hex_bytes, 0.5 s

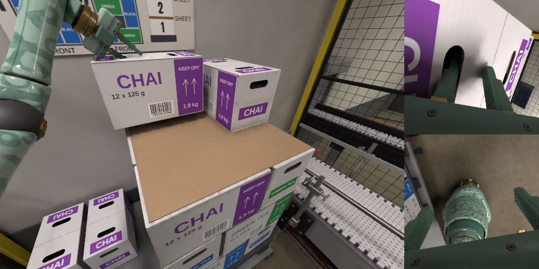R 475 257 -73, -1 100 0, 54 1 -84, 110. L -217 63 547, 56 66 51, 60 -74 30, 32. Base. Head 17 33. Camera 997, 0 55 84, 100 0 0

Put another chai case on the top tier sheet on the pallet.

8008008008008008000007C07ED93F8158017F8BCB800800800800800
